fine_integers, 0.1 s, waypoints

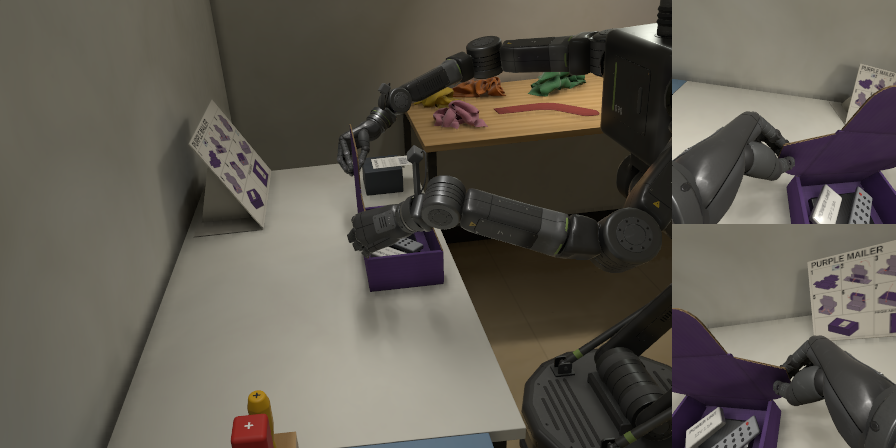R 676 -173 976, 13 75 -65, 99 -17 0, 1, tips 15 36 125, 21 51 126, 4 53 126, -13 54 122, -27 53 109. L 675 178 976, 12 -76 -64, -99 -17 1, 1, tips 15 -36 125, 21 -51 126, 4 -53 125, -12 -52 123, -28 -52 110. Base. Camera 729 1254 1546, 0 -89 -45, -99 5 -10
67580,-17302,97588,-18687,-15757,-8626,124,1526,3579,12457,2115,5128,12592,429,5278,12590,-1267,5367,12162,-2746,5308,10943,67482,17764,97610,18634,-15649,8644,51,1517,-3626,12500,2144,-5069,12558,394,-5285,12543,-1238,-5207,12253,-2786,-5188,10976,0,0,0

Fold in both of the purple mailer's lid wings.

66845,-17180,97528,-19599,-15141,-8898,0,1678,5147,11850,2020,4517,12206,429,4873,12286,-1216,5169,12103,-2738,5109,10935,66762,17563,97570,19558,-14999,8916,0,1721,-5497,11743,2039,-4081,12161,393,-5050,12340,-1209,-4995,12183,-2774,-4985,10967,13,12,1
